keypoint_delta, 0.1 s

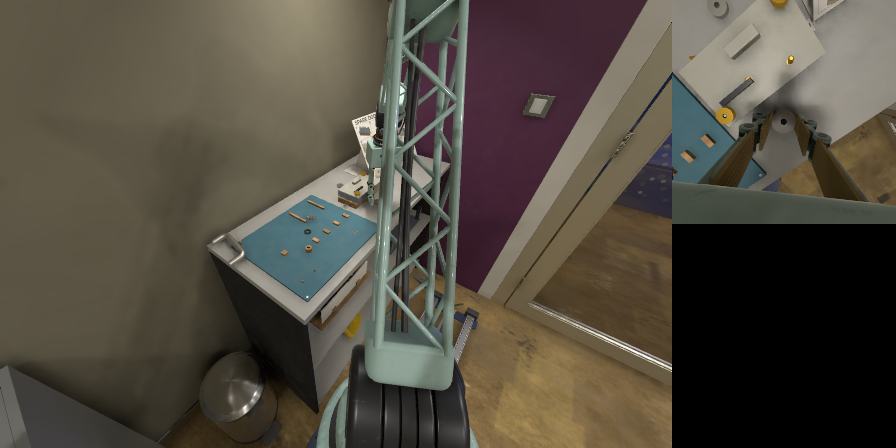R 177 589 889, 0 100 2, 99 -1 13, 45. Head -53 39. Camera 618, 0 63 77, 100 0 0

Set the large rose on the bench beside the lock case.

R499504500509499501491499499 E501499
